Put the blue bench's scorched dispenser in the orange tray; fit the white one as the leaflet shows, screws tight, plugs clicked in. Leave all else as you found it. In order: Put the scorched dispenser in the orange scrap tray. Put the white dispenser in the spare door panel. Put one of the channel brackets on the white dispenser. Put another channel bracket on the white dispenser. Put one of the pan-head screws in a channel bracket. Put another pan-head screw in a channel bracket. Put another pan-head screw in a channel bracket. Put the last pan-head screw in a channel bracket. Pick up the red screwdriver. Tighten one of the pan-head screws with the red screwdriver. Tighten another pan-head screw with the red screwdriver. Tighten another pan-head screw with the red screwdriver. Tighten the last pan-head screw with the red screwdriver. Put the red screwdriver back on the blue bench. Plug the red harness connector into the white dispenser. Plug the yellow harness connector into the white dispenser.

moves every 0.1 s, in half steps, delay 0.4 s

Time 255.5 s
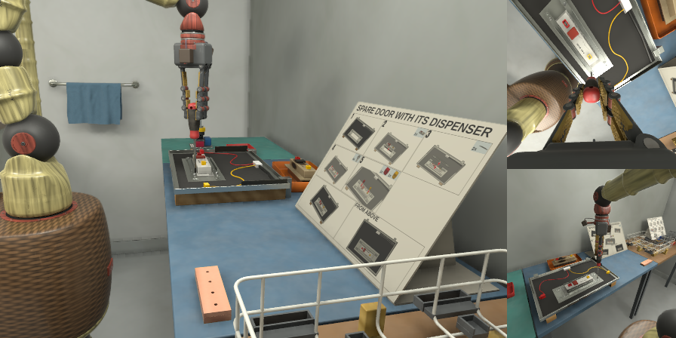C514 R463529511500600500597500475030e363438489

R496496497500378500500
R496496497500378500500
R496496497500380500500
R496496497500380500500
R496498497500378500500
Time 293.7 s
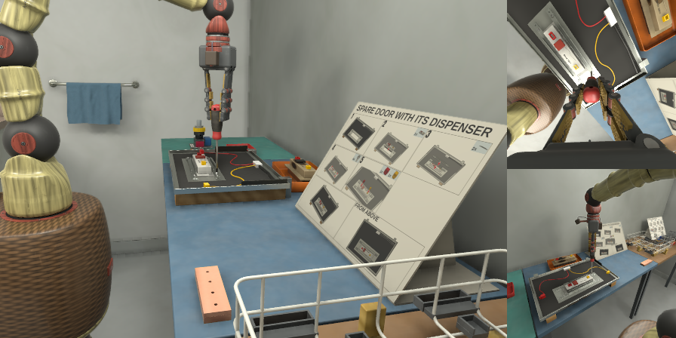C514 R479530514499600500591501458030e379440493

R498494498500384500500
R498496500500380498500
R498496500500380500500
R498496500500380500500
R498496500500378500500
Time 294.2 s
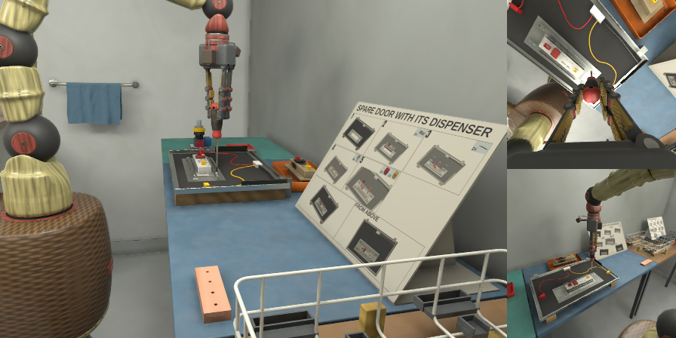C514 R479529514500600500590500456030e379440493

R498496500500378500500
R496496497500380500500
R496496497500380500500
R496496497500378500500
R496496497500378500500
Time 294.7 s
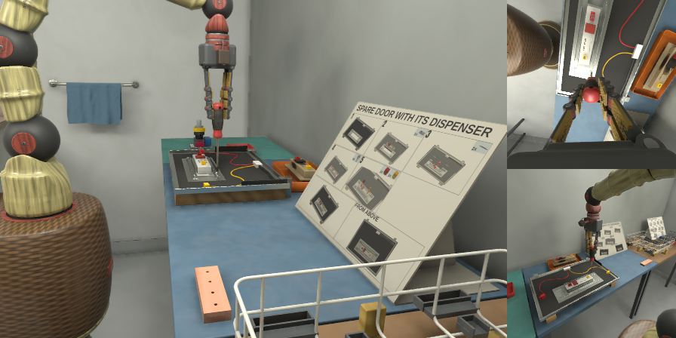C514 R479529515500600500582500557030e378440493

R496498497500380500500
R496498497500380500500
R496496497500378500500
R496496497500378500500
R496496497500378500500
